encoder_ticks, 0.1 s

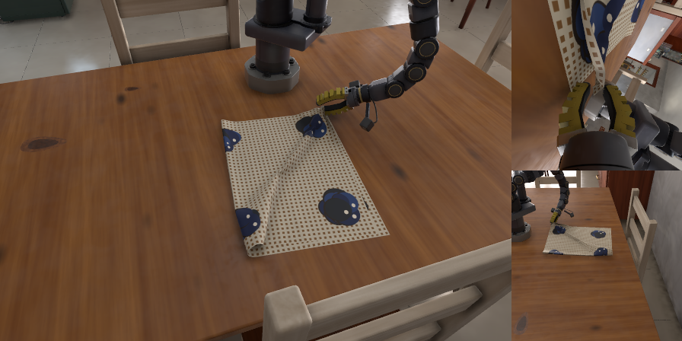R joints -56 25 -29 19 9 29 69, 89 208 37, 30 -84 -45, 33 -35 88, 21. Camera 816 422 576, -59 -34 -74, -51 86 0
1406,2334,1721,2266,2148,2374,2831,21

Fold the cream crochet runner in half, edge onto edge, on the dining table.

1402,2335,1722,2255,2148,2386,2841,20
